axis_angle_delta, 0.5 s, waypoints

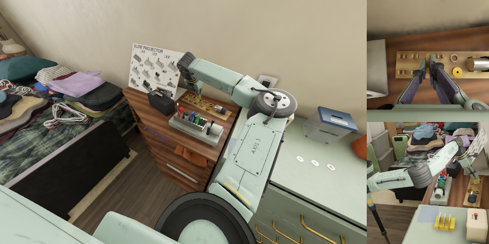R 865 161 900, 47 -15 -87, -31 -95 0, 6. Camera 231 27 1321, 65 24 -72, 34 -94 0

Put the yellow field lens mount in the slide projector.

position: -4.7 -1.7 6.0; rotation: 0.00 0.13 0.99 0.5; gripper: 0.0
